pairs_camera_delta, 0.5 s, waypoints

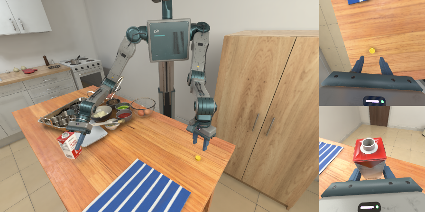R -424 196 708, -17 89 -42, -97 -8 23, 55. L 190 181 685, 5 87 50, -61 -37 70, 46. Camera 1504, -4 -87 -50

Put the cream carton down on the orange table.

R: position x=-36 y=+41 z=-15 rotation rx=+0.9 ry=+18.6 rz=+11.2 grip=-3 | L: position x=+0 y=+0 z=+0 rotation rx=-0.1 ry=-0.1 rz=+0.1
